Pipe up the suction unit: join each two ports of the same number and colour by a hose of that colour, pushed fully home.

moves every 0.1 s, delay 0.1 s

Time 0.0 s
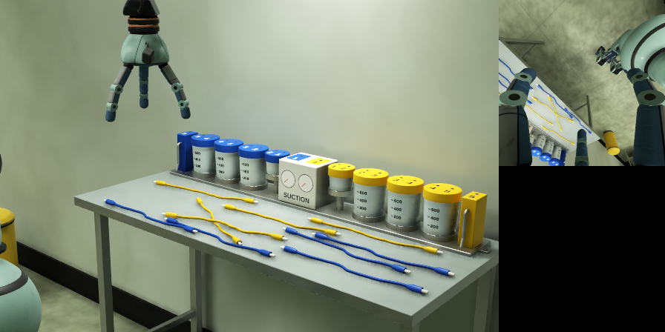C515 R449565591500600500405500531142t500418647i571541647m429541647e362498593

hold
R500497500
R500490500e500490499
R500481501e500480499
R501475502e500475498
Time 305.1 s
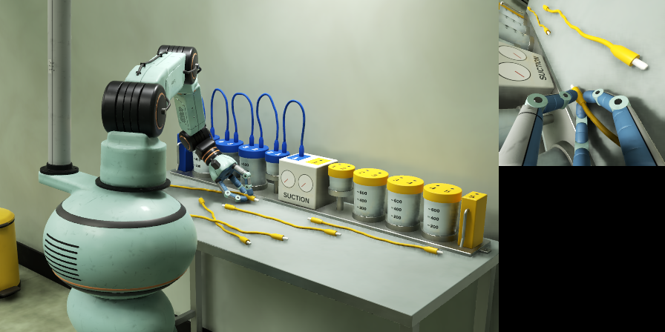C515 R498663754564564458447577535009t500483644i510505645m491505644e451560721

Rt500492496
Rt500491496m494505499
Rt500493501i503502501m496503501
Rt500495504i498499502m501500502
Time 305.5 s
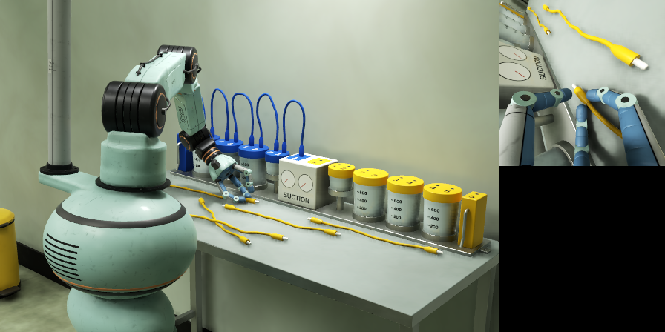C515 R498663754564564458447577535026t500473641i516509644m484509643e451560721

Rt500498505i496498502m504497502
Rt500500504i496498502
Rt500500502m503498502
hold
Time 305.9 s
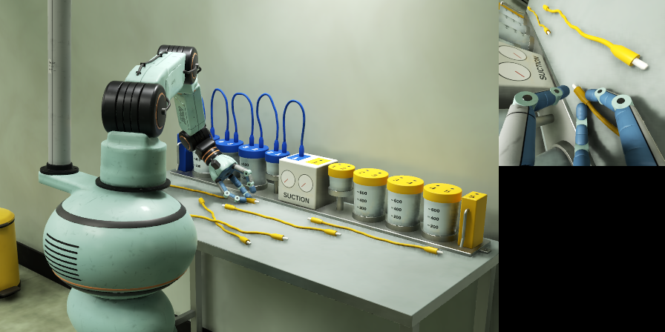C515 R498663754564564458447577535023t500470646i513507646m487507645e451560721

hold
Ri499500500m502500501
Ri498500500
R500500500501499499500t500505500i500501500m500501500
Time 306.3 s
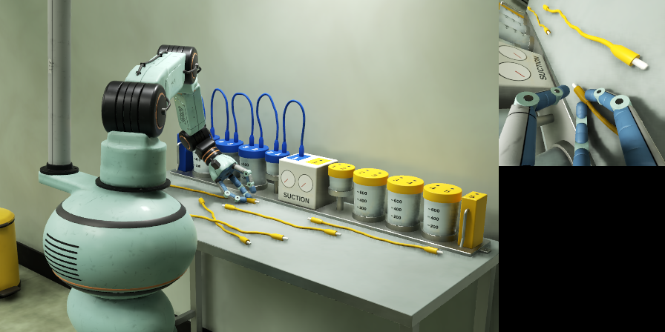C515 R498663755564564458447577535022t500470646i512507647m488507647e451560721

R500499499509496494500t500511500m500500499
R500498498517494490500t500511500
R498497498521495488500t500508500i499500499m501499499
R498497498522498488500t500504498i492495496m508496496
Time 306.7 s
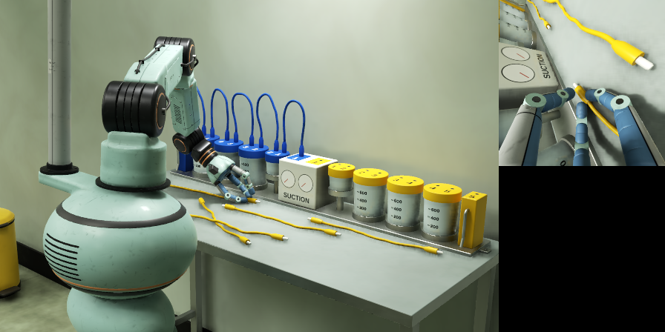C515 R498662754575562476454575548015t500481646i512507646m488507646e449552720

R499496499523499488500t500511493i481489488m518490488
R499496499521500489500t500503499i497498499m503499499
R499497500513500494500t500509497i491495494m509495494
R500499500505500498500t500509497i488495492m512495492
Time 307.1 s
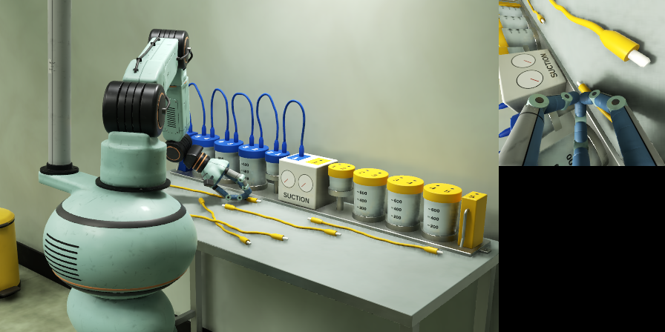C515 R498661755584554493464565567001t500488643i506502643m494502643e446549720

Rt500497503i506505503m494505503
R500500499i508506504m492506504
R500498499t500496503
R500496500i504503502
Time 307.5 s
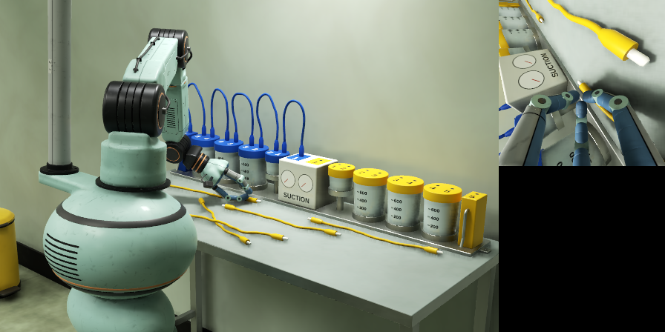C515 R498660755584554493464564568012t500486646i512506646m488506646e446549719

R500493500
R500490500m500500501
R500488500
R500488500m501500500
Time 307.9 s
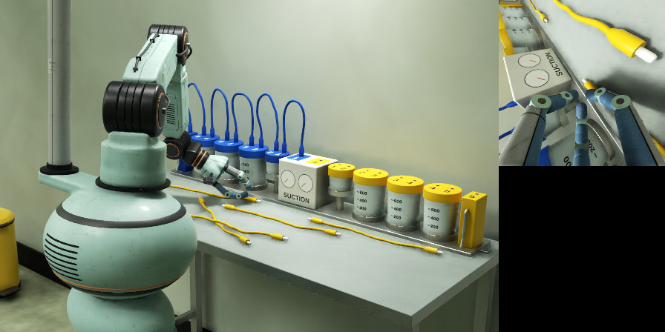C515 R498656755584554493464564568014t500485646i513507647m487507647e446545718

R500493500
R500497500
hold
hold
R501498500499498505500t500494500i505503500m494503500
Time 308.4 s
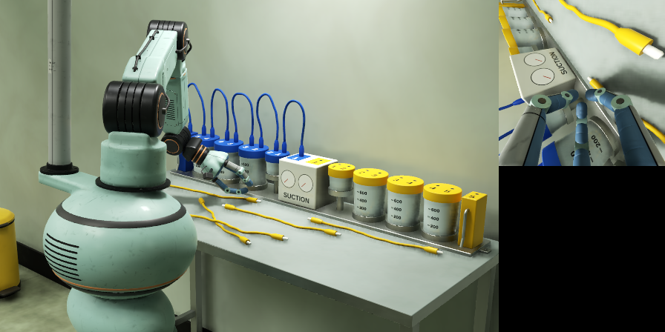C515 R498654754584554493464564568013t500485646i513507647m488507647e446544718

R502497500498495512500t500482500i515509500m484509500
R503495499497493517500t500482500i515509500m484509500
R503495499496492520500
R504495499496492521500
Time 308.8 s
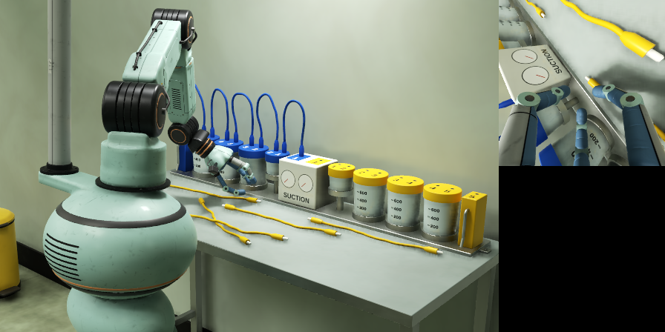C515 R499653754570571498444557561047t500468647i527515647m473515647e452533713

R504495499496492521500
R504494499496492521500
R504494500496492521500
R505495500496492521500
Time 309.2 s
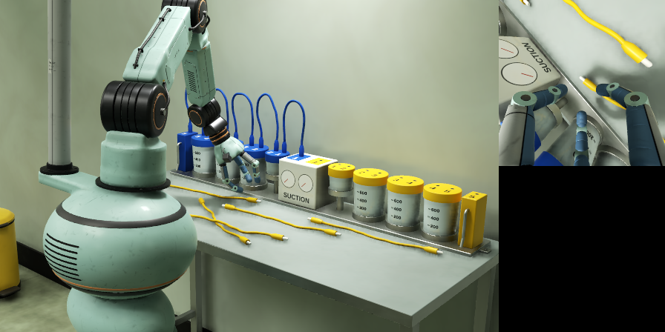C515 R500651754545589500423539550051t500466646i529517647m471517647e460524706

R505495500496492521500
R505495500497492521500
R504496500497492520500
R503497500497493517500
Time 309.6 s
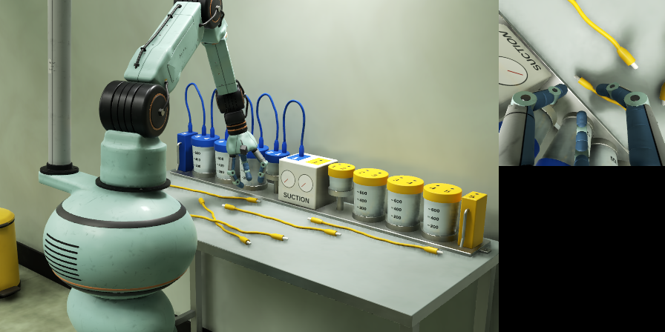C515 R501649754516599500409515539051t500466646i529517647m471517647e470522701

R502498500498494513500
R501499500499497507500
hold
hold
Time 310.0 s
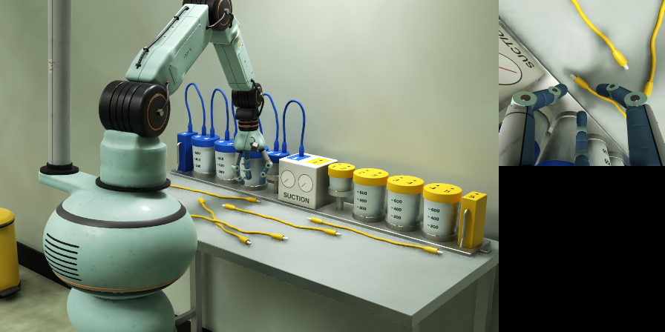C515 R501649754504600499406504534051t500466646i529517647m471517647e473523700

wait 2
Ri488493500m513493500
hold
Ri489494500m511494500
hold
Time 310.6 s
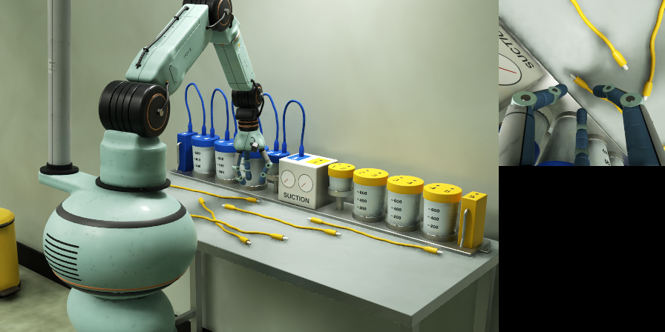C515 R501649754504600499406504534037t500466646i520511647m481511647e473523700

hold
hold
hold
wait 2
R500506501500502501500
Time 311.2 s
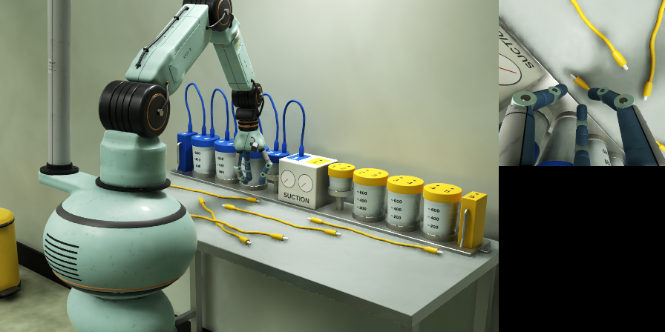C515 R501649754504600499406504534032t500466646i516510647m484510647e473523700

R499513502500505501500
R499519502500508500500
R499522502500509500500
R500522502500508500500
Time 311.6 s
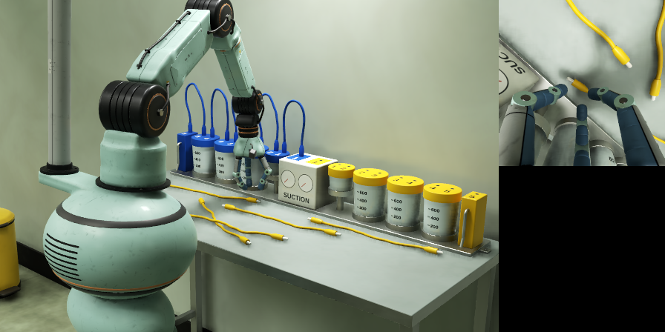C515 R501656755503600498410504543032t500466646i516510647m484509647e474529703

R500522501500506500500
R500517501501503500500
R500512500
R500507500
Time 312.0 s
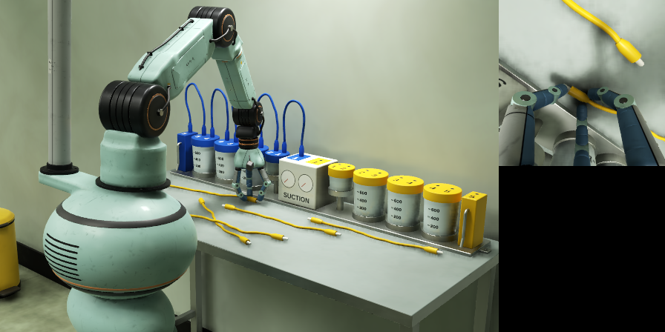C515 R501664755503600498413503549032t500466646i516510647m484509647e476534706

hold
hold
hold
hold
Ri495497500m505497500
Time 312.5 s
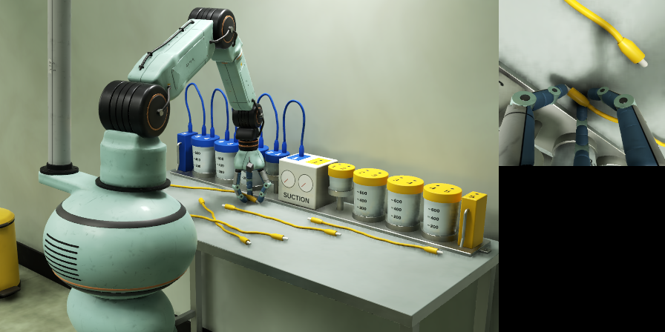C515 R501664756504600498413504549032t500466646i516510647m484509647e476535706

hold
hold
hold
hold
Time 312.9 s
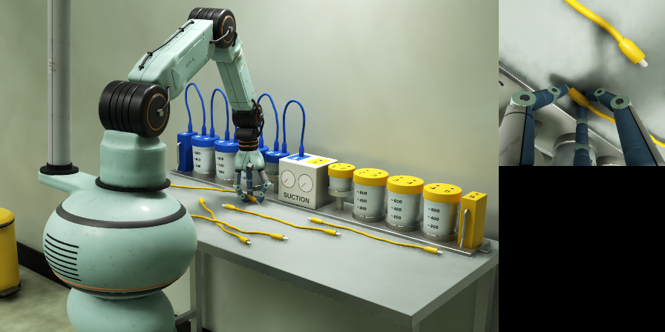C515 R501664756504600498413504548026t500466646i513507647m488507647e475535706

Ri498499499
Ri498498498
Ri497498497m501500499
hold
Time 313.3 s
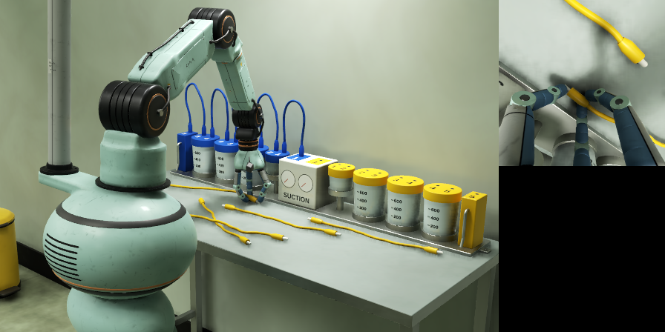C515 R501664756504600498413504548025t500466646i512507646m488507647e475535706

Ri497498498
Ri497498500m502499499
hold
R499502499499500500500
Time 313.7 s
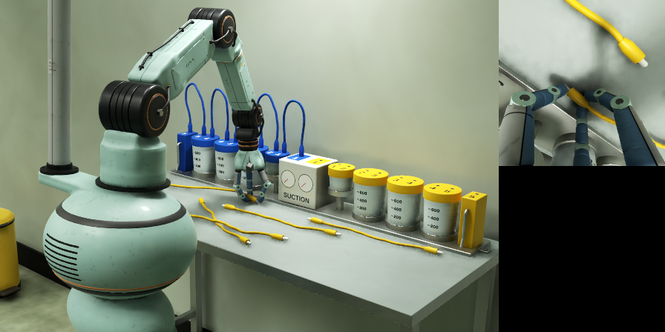C515 R501664756504600498413504548025t500466646i511507647m488507646e475535706

R498501500496500494500
R497500501493500488500
R496499503490499482500i501500500m501500500
R497499503488499477500i502501500
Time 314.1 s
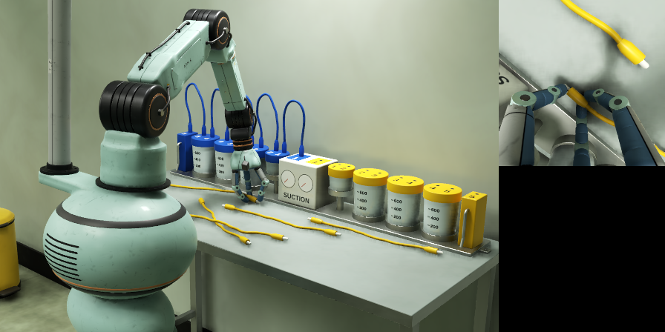C515 R500664756520597488415523547025t500466646i511506647m488506646e469537710

R496499503487500473500
R496500503486500472500i501501499m502501500
R497500503486500473500m501500500
R497501503488500476500i499500500
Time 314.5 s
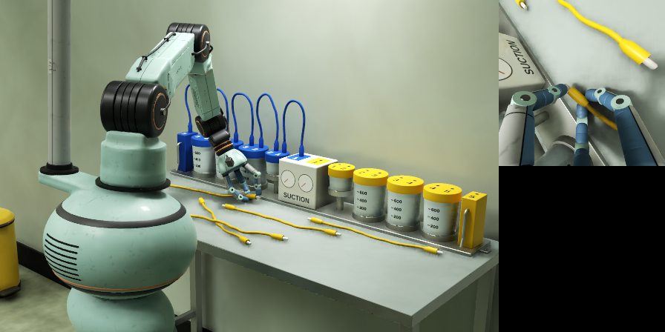C515 R500663756555578470432562538026t500466646i513507646m489507647e457549718

R497501502493499485500m500499500
R499500500497499494500
hold
R500500500
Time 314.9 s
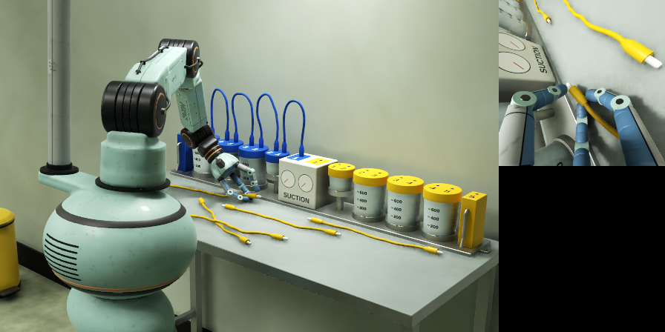C515 R500663756565568465441573533025t500466646i512507647m488507647e453556720

hold
R500500500
Rt500502500i501500500m498501500
R500500500506500495500t500512500
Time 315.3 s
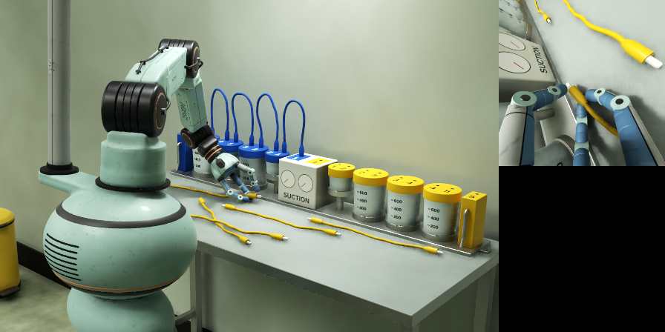C515 R500663756565568465440573533025t500467646i512507647m488507647e453556720

R498499500514501488500
R498498499519501485500t500512500
R498498498521501486500t500502500i498499499m502499499
R499497498523500488500t500507497i489494494m511493494
